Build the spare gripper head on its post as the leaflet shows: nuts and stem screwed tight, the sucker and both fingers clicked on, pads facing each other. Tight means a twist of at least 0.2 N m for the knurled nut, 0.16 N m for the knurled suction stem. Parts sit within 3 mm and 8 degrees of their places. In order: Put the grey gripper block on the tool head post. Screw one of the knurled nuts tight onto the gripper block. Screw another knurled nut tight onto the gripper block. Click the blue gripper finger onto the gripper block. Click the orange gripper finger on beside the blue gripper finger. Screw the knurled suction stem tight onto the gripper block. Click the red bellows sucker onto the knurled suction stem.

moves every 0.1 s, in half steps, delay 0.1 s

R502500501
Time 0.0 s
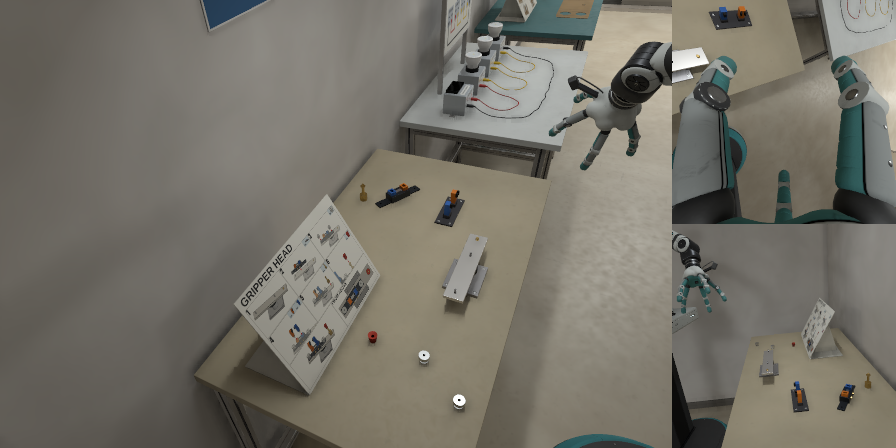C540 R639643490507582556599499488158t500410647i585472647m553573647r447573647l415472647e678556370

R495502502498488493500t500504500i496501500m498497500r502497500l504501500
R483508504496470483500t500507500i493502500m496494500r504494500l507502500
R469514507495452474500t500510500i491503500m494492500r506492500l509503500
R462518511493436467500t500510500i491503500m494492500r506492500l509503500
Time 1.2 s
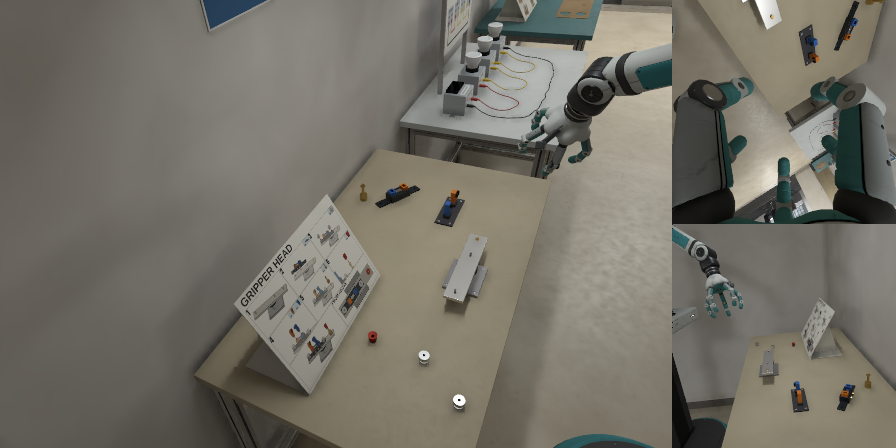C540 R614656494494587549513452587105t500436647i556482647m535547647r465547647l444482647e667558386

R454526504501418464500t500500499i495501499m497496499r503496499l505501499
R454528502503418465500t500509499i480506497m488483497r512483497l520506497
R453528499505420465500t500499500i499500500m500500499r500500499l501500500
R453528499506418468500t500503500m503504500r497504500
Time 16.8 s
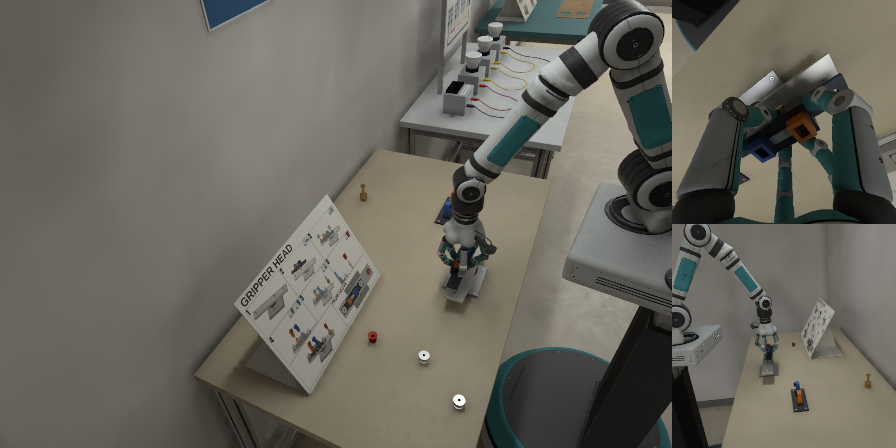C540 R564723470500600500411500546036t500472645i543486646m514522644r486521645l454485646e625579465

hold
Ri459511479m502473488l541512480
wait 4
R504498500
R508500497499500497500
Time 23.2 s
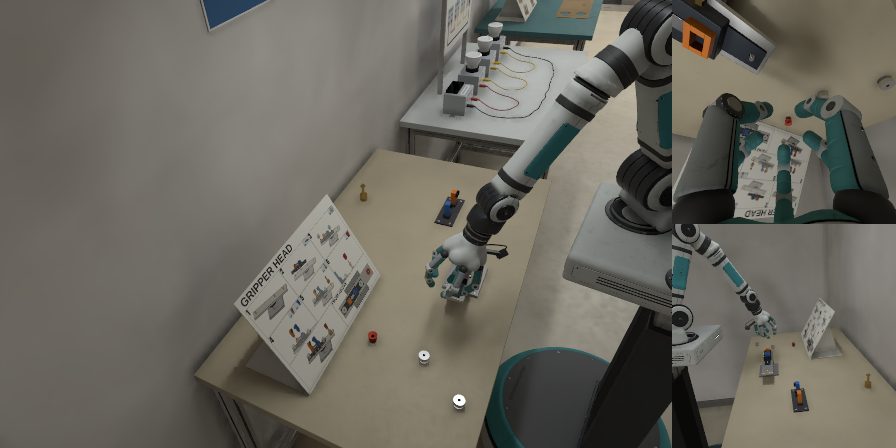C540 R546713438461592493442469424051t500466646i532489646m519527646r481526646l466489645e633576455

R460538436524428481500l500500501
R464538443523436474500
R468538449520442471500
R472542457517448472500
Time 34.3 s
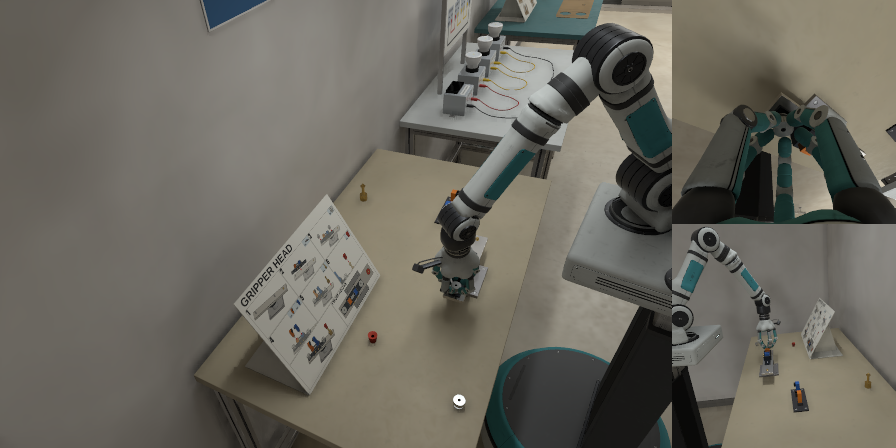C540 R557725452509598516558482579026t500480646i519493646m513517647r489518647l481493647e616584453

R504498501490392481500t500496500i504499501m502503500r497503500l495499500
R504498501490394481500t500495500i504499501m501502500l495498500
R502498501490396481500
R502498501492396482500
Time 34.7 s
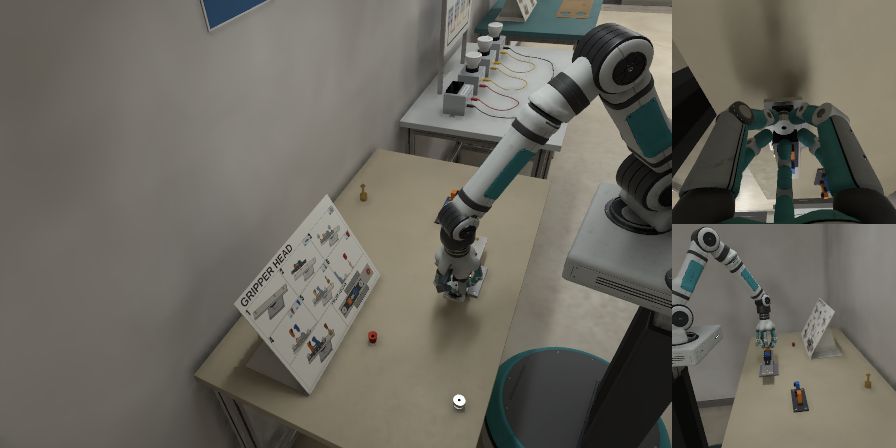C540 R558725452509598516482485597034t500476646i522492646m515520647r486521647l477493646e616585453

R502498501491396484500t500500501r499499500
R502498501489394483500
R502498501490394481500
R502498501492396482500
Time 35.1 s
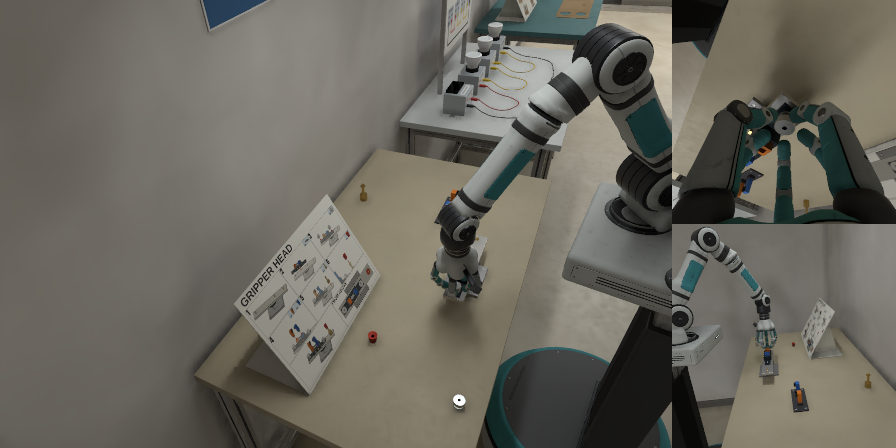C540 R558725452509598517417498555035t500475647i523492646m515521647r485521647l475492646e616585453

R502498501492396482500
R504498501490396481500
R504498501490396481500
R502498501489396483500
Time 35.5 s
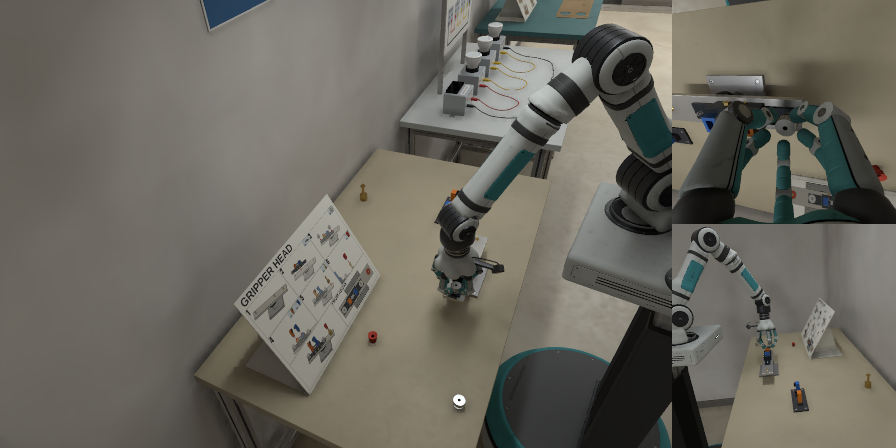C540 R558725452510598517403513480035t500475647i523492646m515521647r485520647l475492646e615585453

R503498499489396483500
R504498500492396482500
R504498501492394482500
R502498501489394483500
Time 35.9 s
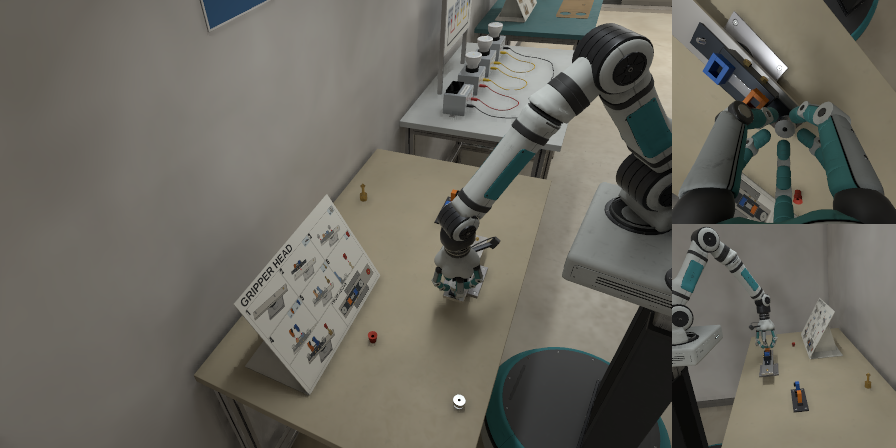C540 R558725452509598517448520417035t500475647i523492646m515521647r485520647l475492646e616585453

R502498501489396483500
R502498501491398484500
R502498501491400484500
R502498501491400484500
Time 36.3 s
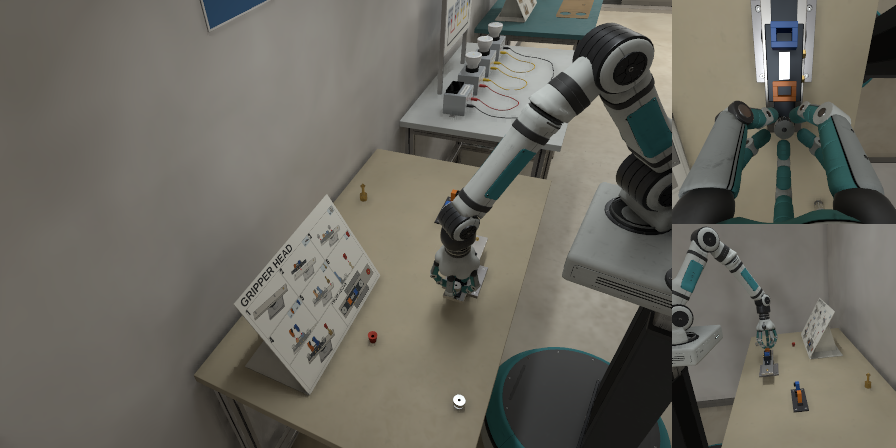C540 R558725452508598517534513407035t500475647i523492646m515521647r485520647l475492646e616584453

R502498501491400484500
R504498501491400484500
R504498501491400484500
R502502501491400484500
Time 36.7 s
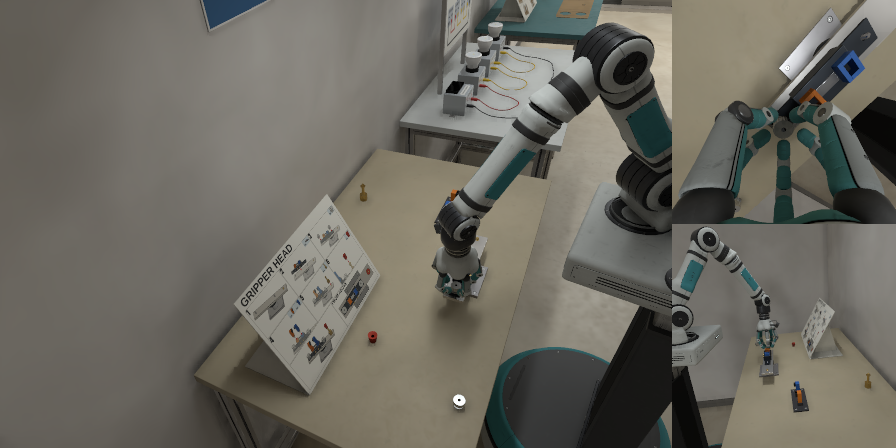C540 R558725452508598517585502447035t500475647i523492646m515521647r485520647l475492646e616584453

R502508501492398482500
R502508501494424487500
R503502499496464494500
hold
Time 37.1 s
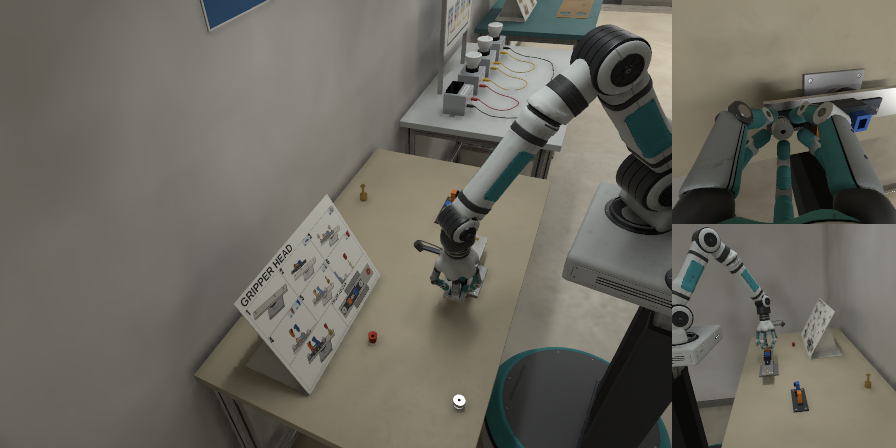C540 R557727452509598517599489513035t500475647i523492646m515521647r485520647l475492646e615585453

R504498501
hold
hold
R502500501t500503500i499501500m499498500r502498500l501500501
R502502501t500506500i496502500m497496500r504495500l504501501
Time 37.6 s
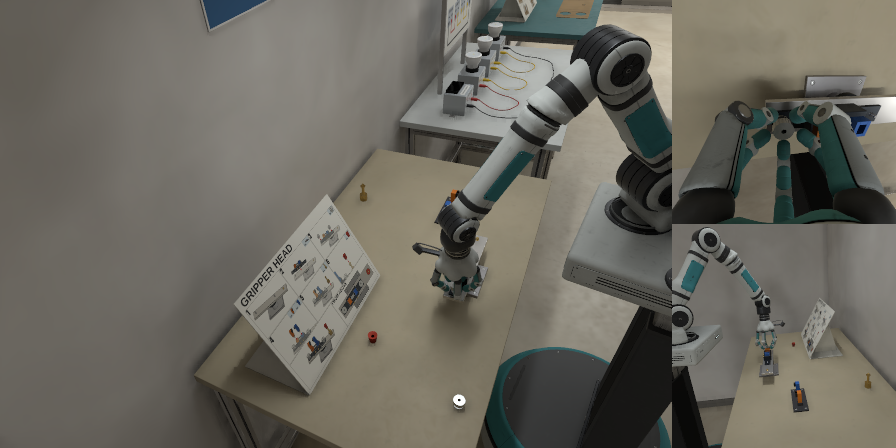C540 R558727452509598517598488517034t500475647i523492646m514520647r485520647l475492646e615585453

Rl508502500
R504500501501508503500t500506500i496501500m497496500r504495499l506502500
R504500500505544508500t500501500i495501500m497496500r502498499l506502500
R504498501508582514500r501499499l501500499
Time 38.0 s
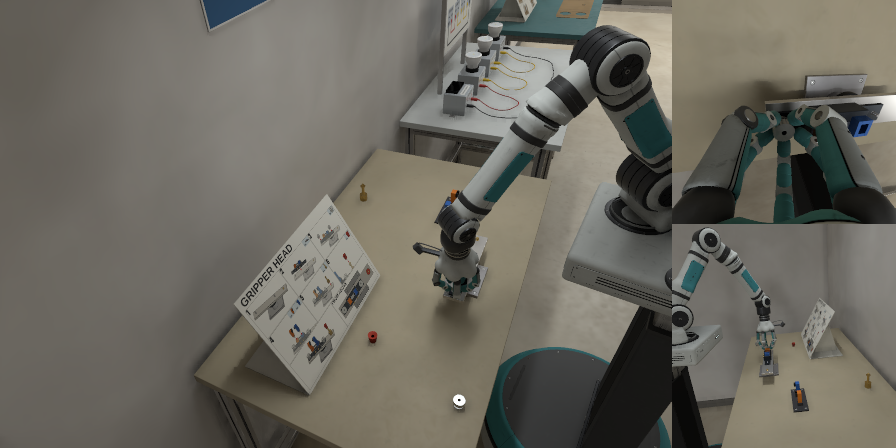C540 R558727452508598517600491503024t500480648i519493647m512516647r488517647l481494648e615585453

R504500501509600516500t500505497i496502498m497496497r503494497l506501497
R502500501508602518500t500510495i491504494m493492494r506489494l511503494
R502500501508600518500t500514493i486506491m491488491r509485491l517505491
R502498501509600516500l516504491
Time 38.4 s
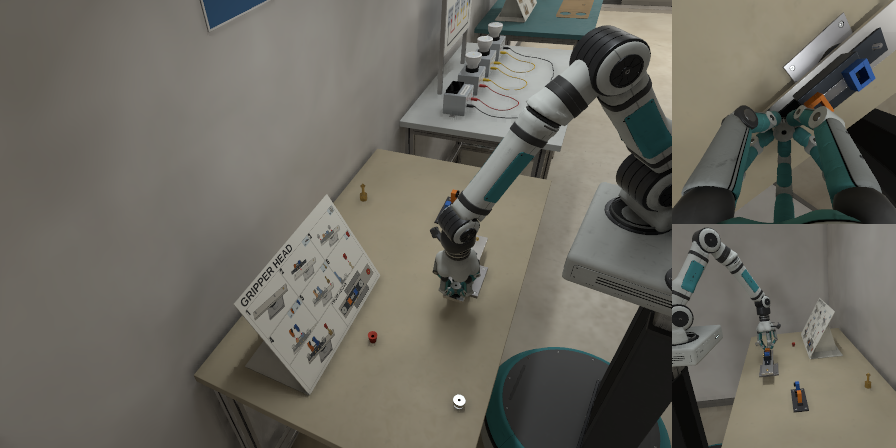C540 R558727452508598517575505434021t500481647i518494646m511514646r489516646l482494647e615585453

R502498501511600517500i487505492r508486492
R502498501511602517500m491490493
R502496501510604519500r507486493
R501498503510606519500
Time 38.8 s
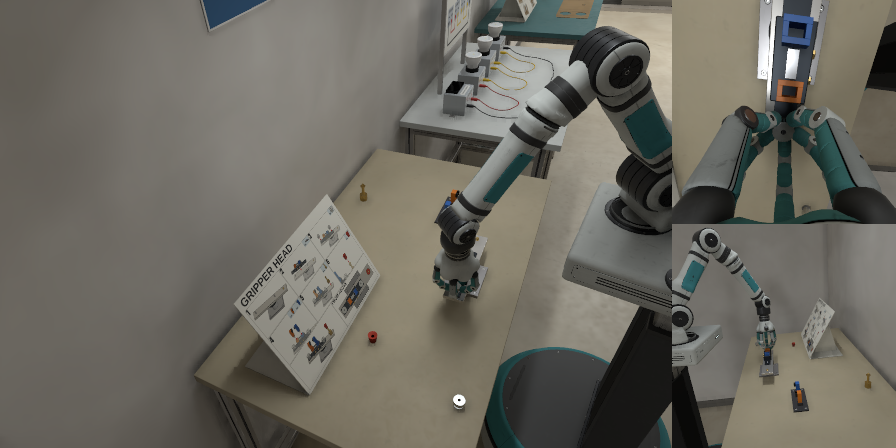C540 R558727452509598517517515403021t500481647i518494646m511514645r490515646l482494647e614585452

R501498503510606519500
R501496503511604517500
R503498503511604517500i488504493m492491494
R503498503511606517500
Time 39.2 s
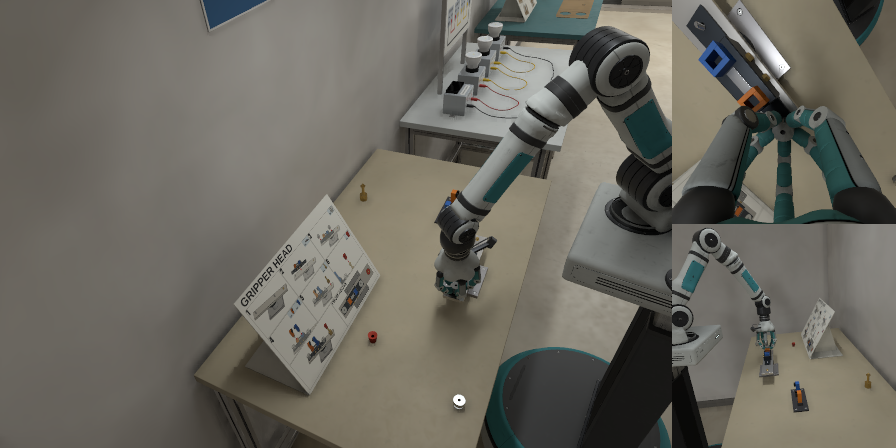C540 R558727452509598516441519421021t500481647i517494645m510514645r490515646l482494647e614586453

R503498503511606517500
R503498503512604518500
R503498503512604518500i488503494m493491495r506486492l516505491
R503498503510606519500
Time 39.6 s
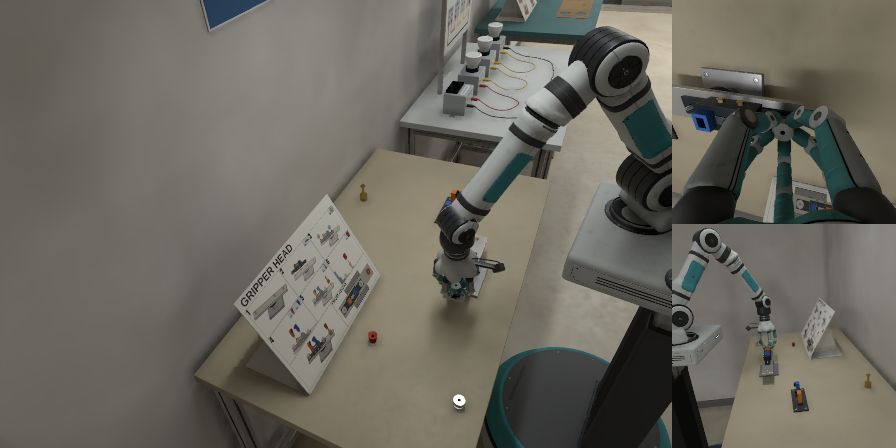C540 R557727452509598517400510499021t500481647i517494645m510514645r489515647l481493647e614586453

R503498503510606519500
R504498501511604517500
R504498501511604517500i489503495m493491495r507485491l517505490
R504498501511606517500
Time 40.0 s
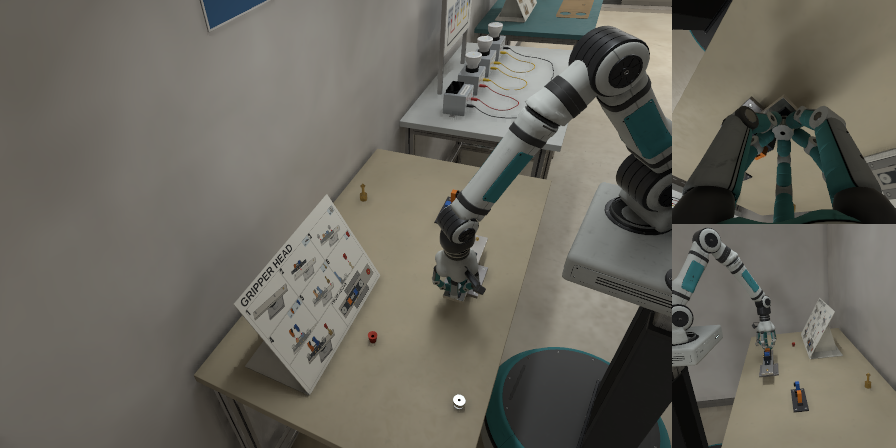C540 R557727452509598516422497563021t500481647i517495644m510515645r489515647l481494647e614585453

R506498502511606517500
R504498501511604517500
R504498501511602517500
R504500501511600517500i489501496r508483490l517506491
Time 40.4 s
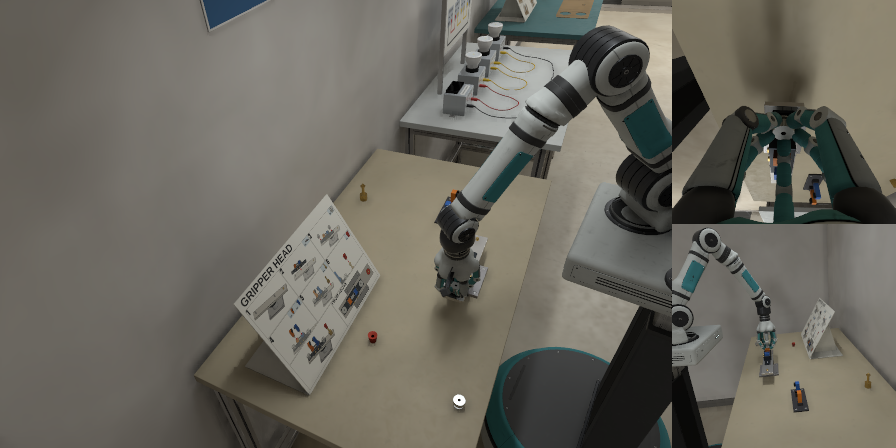C540 R557727452509598516491485598021t500482646i517495645m510515646r489516648l482494647e614585453

R504498501511600517500
R504498501511600517500i489501495m492488493l516506491
R504500501511600517500
R504498501509590514500t500508496i492501496m494492495r505488493l511504494
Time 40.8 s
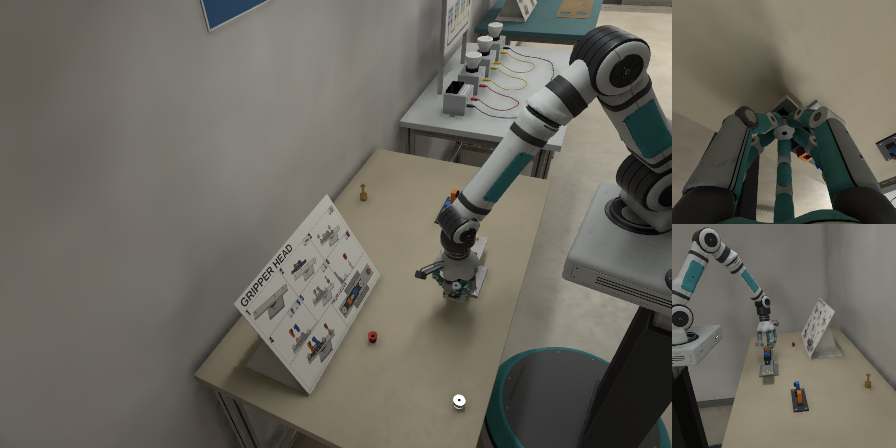C540 R557727452508598516562482576021t500482646i518495646m511516647r489516648l482495646e615585453

R504494501505554508500t500502499i497501499m498498498r501496498l503501499
R504490501502508501500t500499500i500501500m500501500r499500500l499500500
R504488501497456492500i500500499r499500500l499500500
R504488501494418487500t500500499i500500499m500501500r499501500
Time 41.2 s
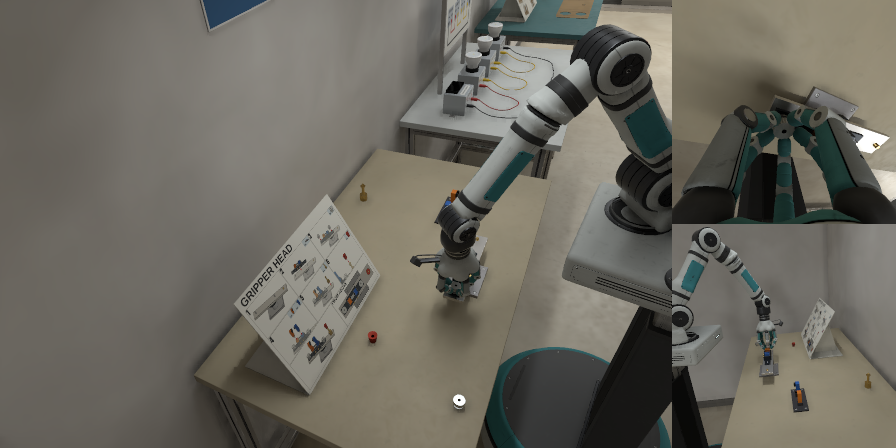C540 R558726452509598516580483557024t500480647i519494647m512517647r488517648l481493647e615585453

R502492501491402484500t500500499i500500499m501501499l500500499
R502496501492400482500t500498499i503499500m502503500r498503500l497499500
R502498501492400482500t500495500i506498501m503504500r497505500l495498500
R502498501491398484500t500495500r497504499
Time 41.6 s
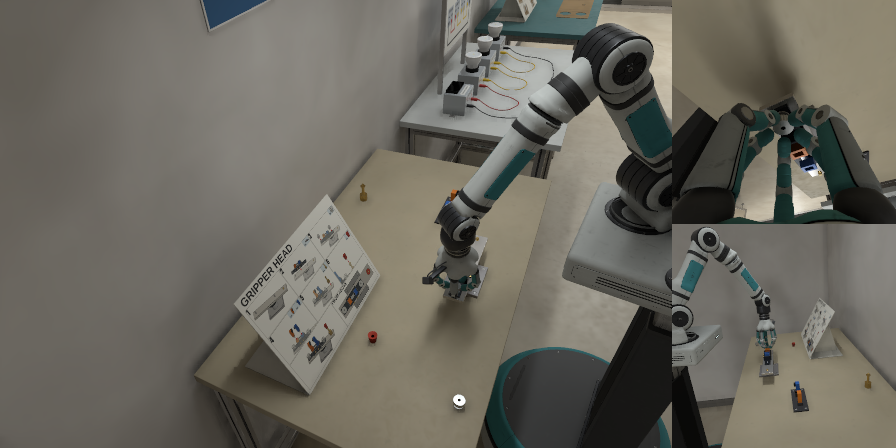C540 R558725452509598517520482596028t500478646i521494646m513518647r487518648l479493647e616585453

R502498501489396483500t500497500i503499501r498502499
R504498501490394481500i500499500
R502498501492396482500
R503498499492396482500
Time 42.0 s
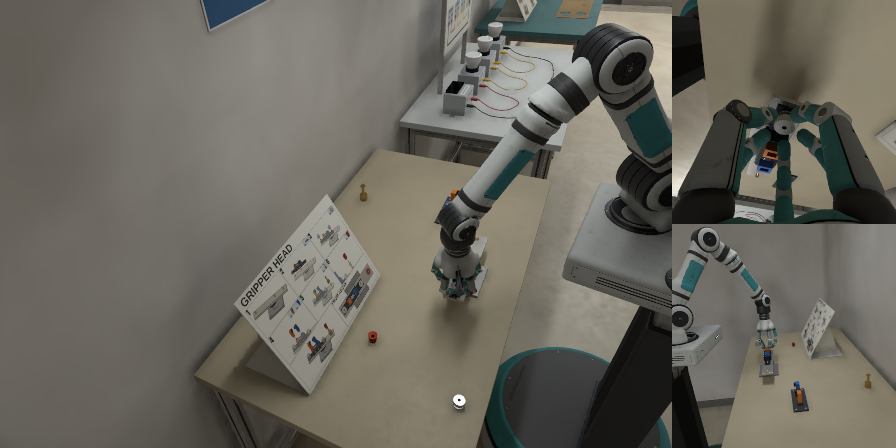C540 R558725452509598517444491582035t500474646i524492647m514521647r485521647l476492647e616585453

R503498499490396481500
R504498501490396481500
R503498503489396483500
R502498501489394483500
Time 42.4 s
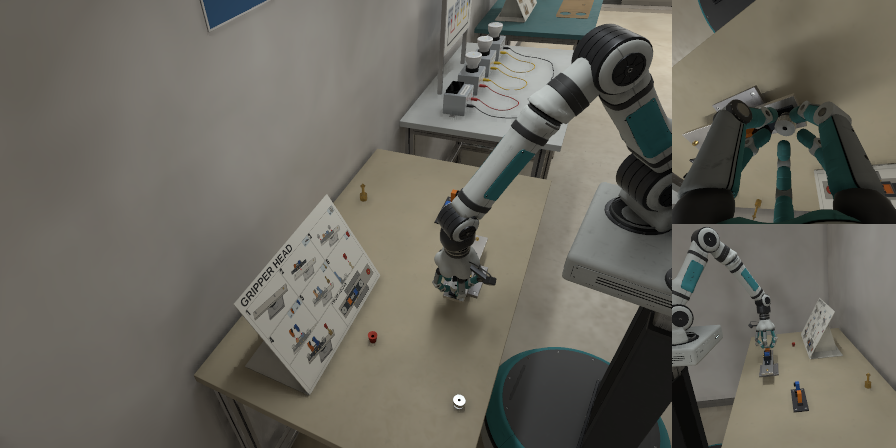C540 R558725452509598517402506519035t500474646i524492646m515521647r485521647l476492647e615585453

R502498501492394482500
R503498499492396482500
R503500499490396481500
R502498501489396483500
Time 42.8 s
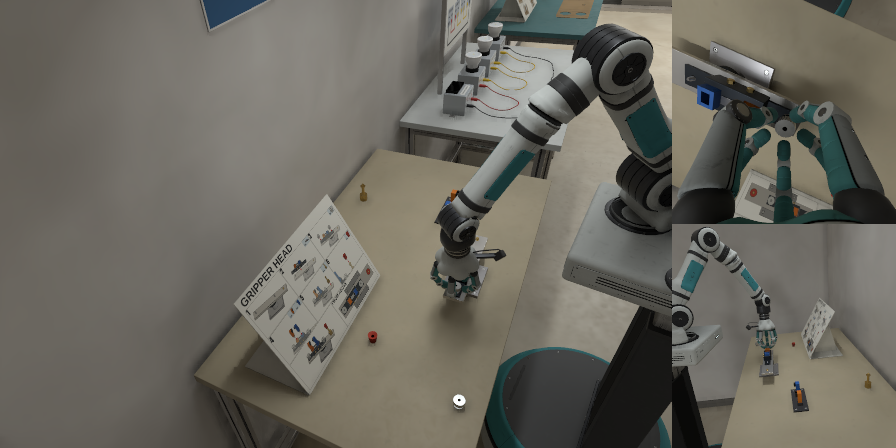C540 R558725452509598517420518443035t500474646i524492646m515521647r485521647l476492647e615585453

R504498501491396484500
R504498501492396482500
R502498501492394482500
R502498501489396483500
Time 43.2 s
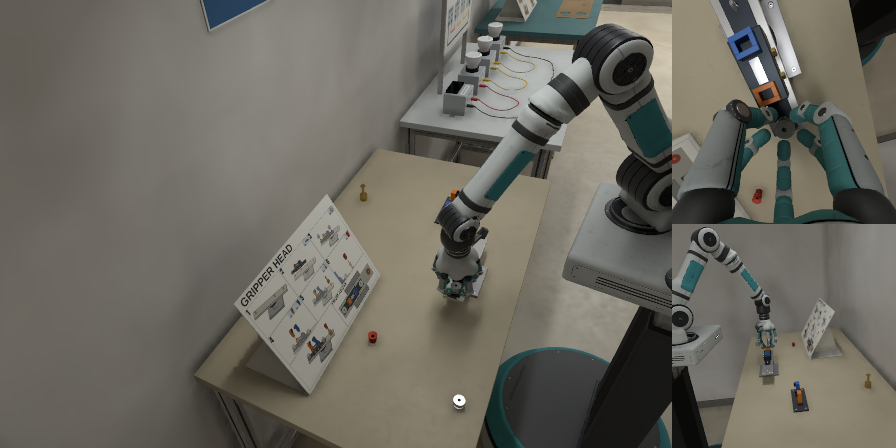C540 R557725452509598518497518402035t500474646i524492646m515521647r485521647l476492647e615585453

R504498501489396483500
R502498501492396482500
R502498501492396482500
R503498499490394481500
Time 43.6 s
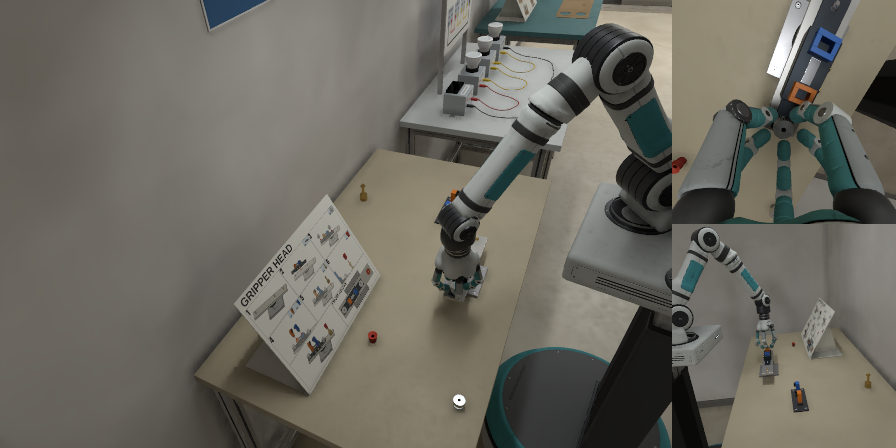C540 R557725452509598517561508422035t500474646i524492646m515521647r485521647l476492647e616585453

R504498501489394483500
R504502501489396483500
R504506501491396484500
R502506501494420487500
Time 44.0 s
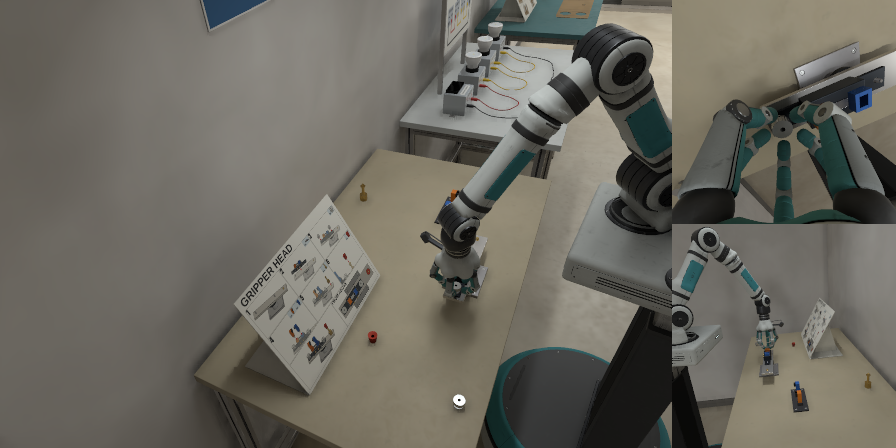C540 R558726452509598517599493489035t500474646i524492646m515521647r485521647l476492647e615585453

R502502501496460494500
Rm501500500
R502498501500500500500
hold
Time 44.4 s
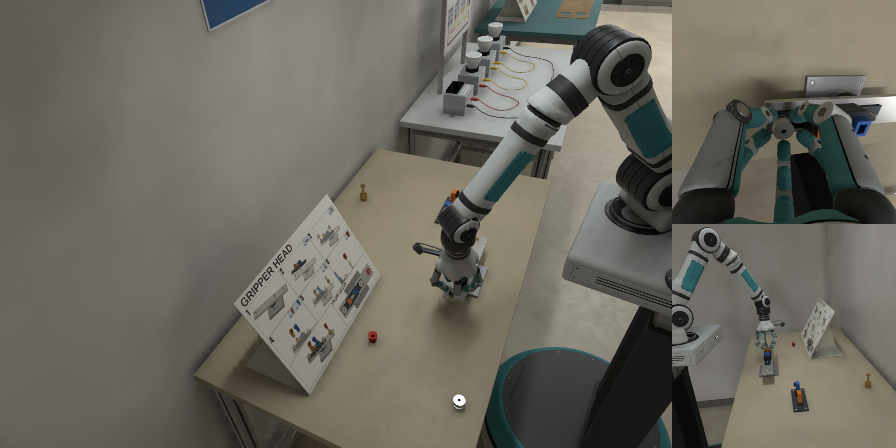C540 R558727452508598517598489516035t500474646i524492646m514520646r485521647l476492647e615585453

hold
R504502501t500503500i497501500m498497500r502497500l503501500
R504504500t500506500i496502500m497496500r503496500l505502500
Rt500509500i496502500r503496500
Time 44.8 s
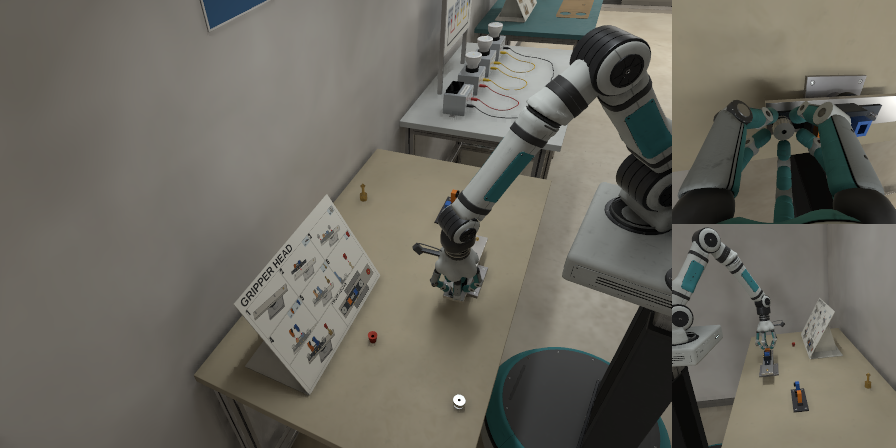C540 R558727452509598517598489516032t500476646i523492647m513519646r485520647l477492647e615585453

R502502501500508500500t500504500i495502500m498496500r503496500l505502500
R502500501503544508500t500499500i495501500m497496500r503496500l505502500
R504500501507582516500t500501500i497501500m500499500r502498500l501500500
R504498501508600518500t500506498i495502497m496495497r503495497l506501497
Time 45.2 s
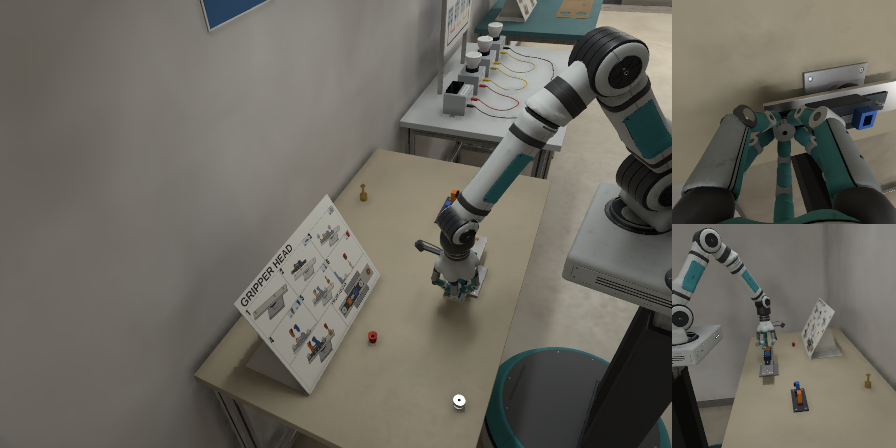C540 R558728452509598517599492493024t500479647i519493647m512516647r489516647l481495648e614586452

R502500501508604518500t500510496i489505493m493491493r506490493l512503493
R502500501511606517500t500512494i485506491m490488491r509487491l516504491
R504498501511606517500r508488492
R504498501510604519500i487507492m491489493
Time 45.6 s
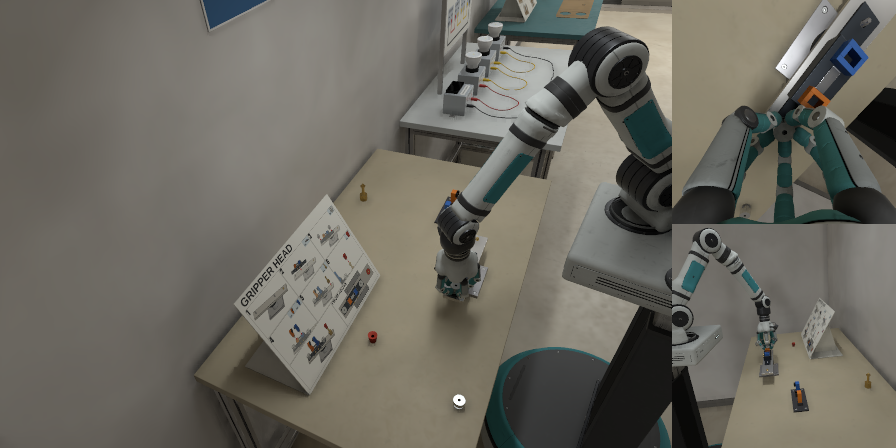C540 R558728452509598517558509419021t500481647i518492646m511514646r490516646l482495646e614586452

R504498501507604520500r506488493l514504492
R504496501508606518500
R502496501511606517500
R502498501511604517500m492491494
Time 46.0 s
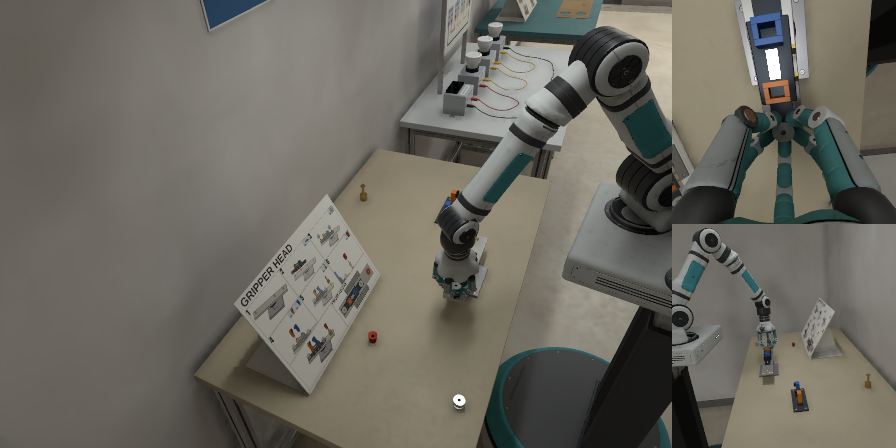C540 R558728452509598516492517402021t500481647i518493646m511514645r490515646l481495646e614586453

R504498501510604519500
R504496501510606519500
R504496501511606517500t500512493i488506493m493491495l515504491
R504498501511604517500
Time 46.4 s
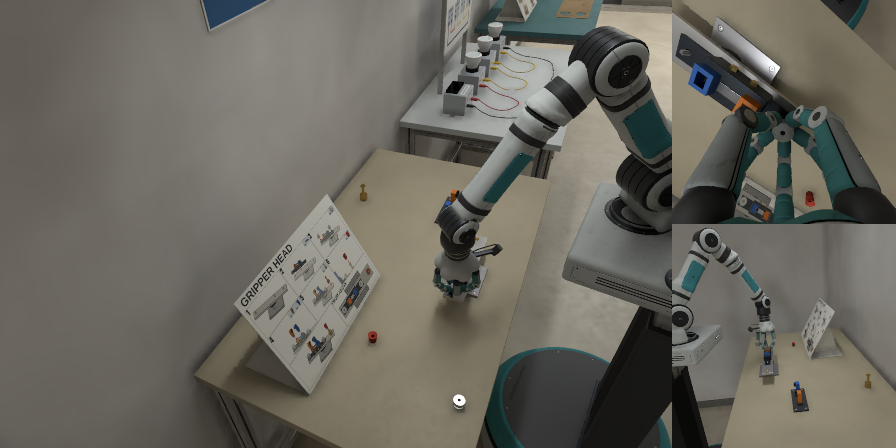C540 R558728452509598516423517439021t500481647i517493645m510514645r489515646l481494647e614586453

R504498501512604518500
R504498501512604518500
R503498503511604517500i490505495m494490495r508487492l516505491
R503498503510604519500
